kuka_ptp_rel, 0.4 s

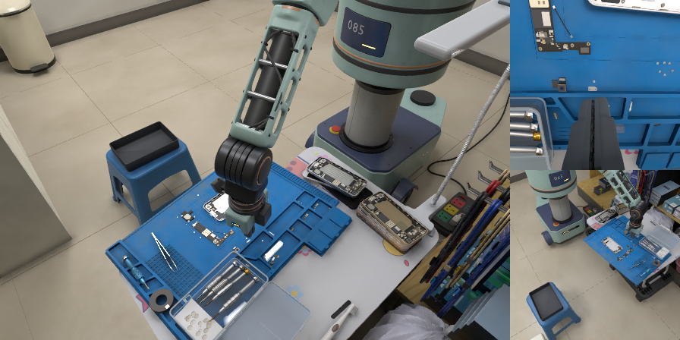R joints -12 95 11 40 -16 49 -90, 691 180 448, -4 -3 -100, -93 -37 5, 1. Torso joints 15. Camera 945 521 1083, -44 -55 -71, -77 63 -1

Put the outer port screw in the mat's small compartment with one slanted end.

PTP_REL {A1 -1.26, A2 2.98, A3 -0.56, A4 -4.71, A5 1.66, A6 1.70, A7 6.77}
GRIP(0.0)
